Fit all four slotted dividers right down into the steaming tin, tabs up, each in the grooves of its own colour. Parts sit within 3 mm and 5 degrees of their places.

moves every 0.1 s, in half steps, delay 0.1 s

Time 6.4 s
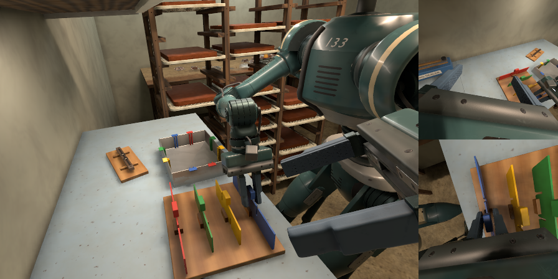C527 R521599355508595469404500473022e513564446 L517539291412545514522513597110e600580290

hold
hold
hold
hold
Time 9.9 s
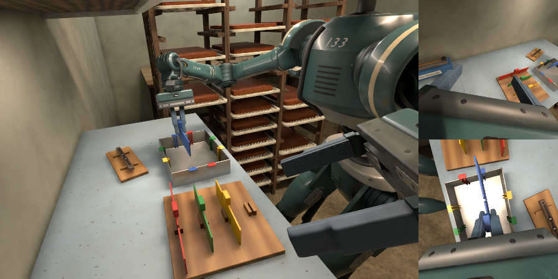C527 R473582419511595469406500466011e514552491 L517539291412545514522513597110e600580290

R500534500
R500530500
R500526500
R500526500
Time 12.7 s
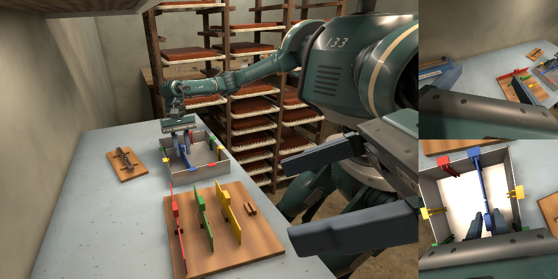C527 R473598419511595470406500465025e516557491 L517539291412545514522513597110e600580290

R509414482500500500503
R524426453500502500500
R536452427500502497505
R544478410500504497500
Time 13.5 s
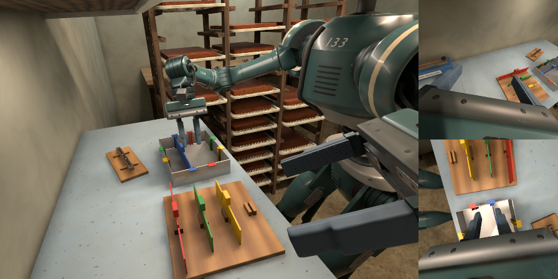C527 R486581392510595470405500469035e508553473 L517539291412545514522513597110e600580290

R548502401498502499500e493510421
R547502400498504499500
R547506403498504499504
R545510406499504502500
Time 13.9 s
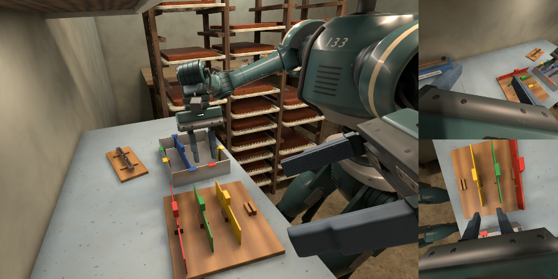C527 R497581372510594468404500471039e507554457 L517539291412545514522513597110e600580290

R540516415
R531518433498502499500
R523516454498502499500
R514510475
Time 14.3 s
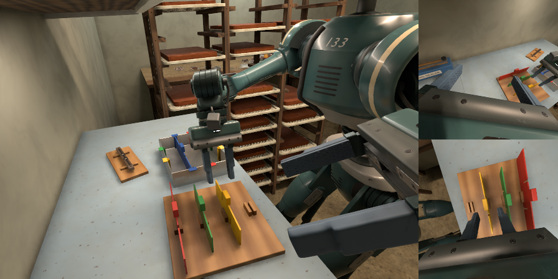C527 R504584356510594468404500473040e509555444 L517539291412545514522513597110e600580290

R507506488
hold
hold
R500500500
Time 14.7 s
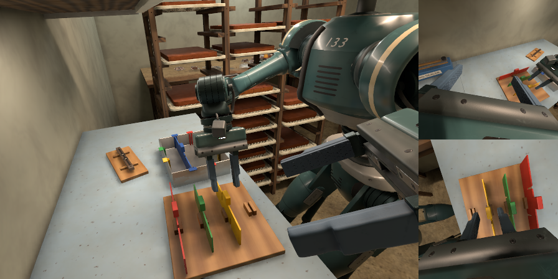C527 R506585353509594467404500473040e509555443 L517539291412545514522513597110e600580290

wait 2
R501518498500500500494
R502538494500500500486
R503552492
R503554492500500500494
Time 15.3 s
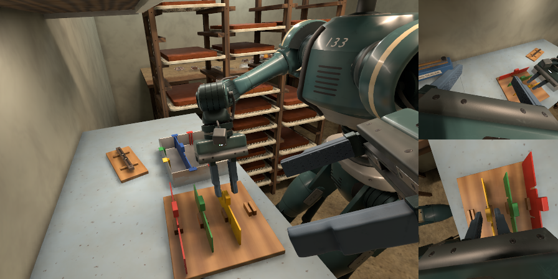C527 R506592352509594467404500473026e510558443 L517539291412545514522513597110e600580290

R502546494
R501534496
R500518497
hold
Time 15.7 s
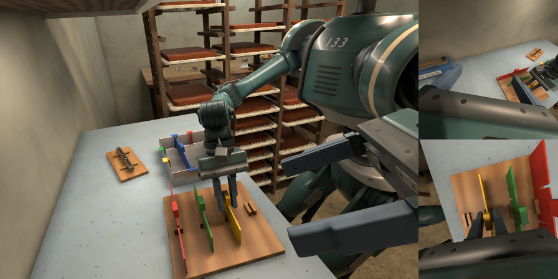C527 R507599351509594467404500473021e512561443 L517539291412545514522513597110e600580290

hold
R500500500500500500478
hold
hold
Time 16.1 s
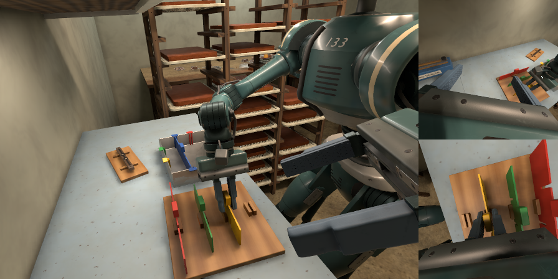C527 R507599351509594467404500473011e512561443 L517539291412545514522513597110e600580290

hold
hold
hold
R500476500e498496496
R500448500e495486494
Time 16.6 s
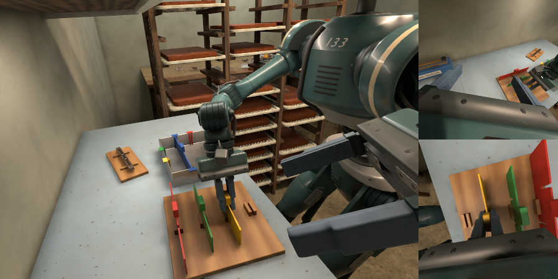C527 R506598351509594467404500473011e512560443 L517539291412545514522513597110e600581290

R502422501500502500500
R498412509500506500500
R488418529500520500500
R477436553500536500500
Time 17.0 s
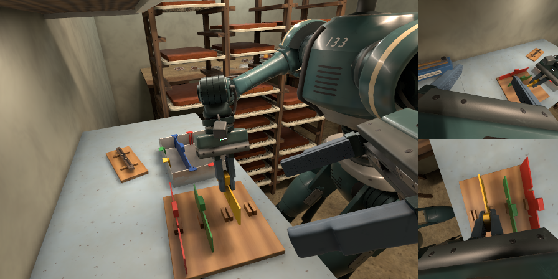C527 R506581354507594466402500479011e509554443 L517539291412545514522513597110e600580290

R469464570500548500500
R466488577500554500500
R465502582500556500500
R465504582500558500500e507520566
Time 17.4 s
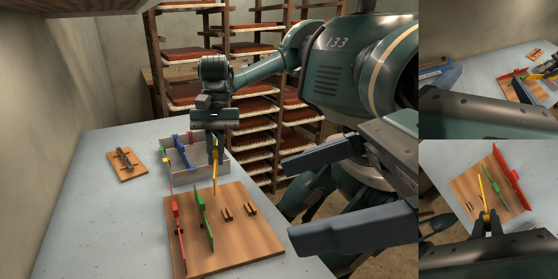C527 R499577369494594466401500516011e508555457 L517539291412545514523513597110e600580290

R465504582501558498500
R465504582501556498500
R467502583500556500500
R467502583500556500500
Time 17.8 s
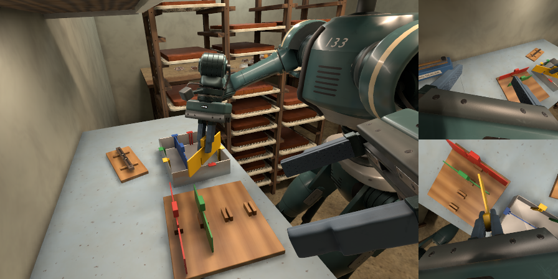C527 R491577386481594471416500555011e510558470 L517539291412545514523513597110e600581290

R467502583500556500500e511490561
R467504583500556500500e511484561
R467504583502556501500
R470506578500552500500
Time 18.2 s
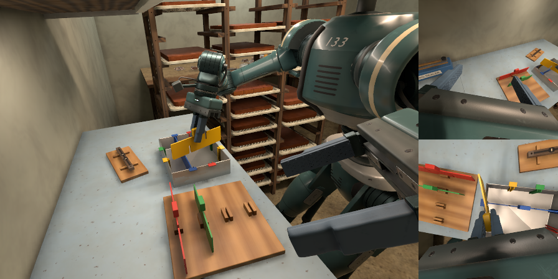C527 R484578404471594481445500583011e512556483 L517539292412545514523513597110e600580290

R478512561500540500500
R484520543500528500500
R491520521501516498500
R497514508
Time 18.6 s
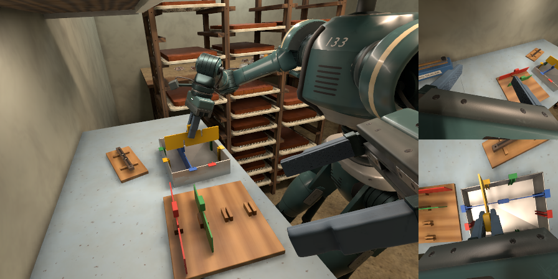C527 R480582413468594488465500594011e515557488 L517539292412545514523513597110e600580290

R500506500
R500502500
hold
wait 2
R501512498502500501500
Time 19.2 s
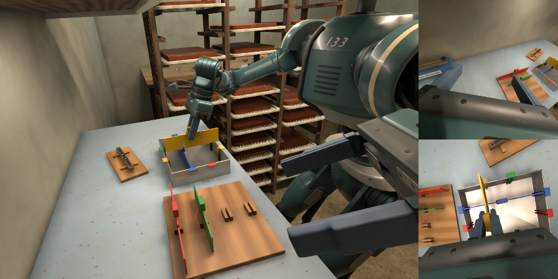C527 R480582413468594488465500594011e516558488 L517539291412545514522513597110e600580290

R501524498
R503530500
R502528501
R500526500
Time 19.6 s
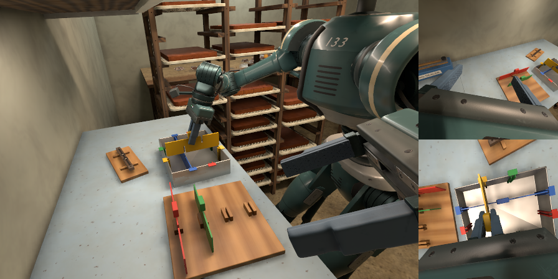C527 R481588413468594489465499594011e517560489 L517539291412545514522513597110e600580290

R500524500
R500524500
R500524500
R500522500
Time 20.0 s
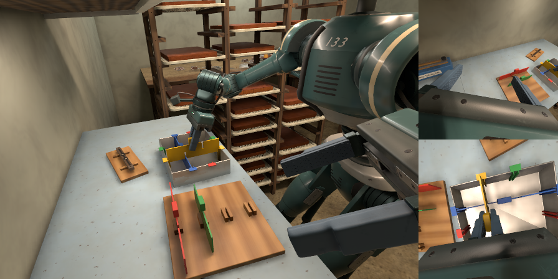C527 R480593413468594489465499594011e518562489 L517539291412545514522513597110e600580290

R500524500
R500524500
R500524500
R500522500
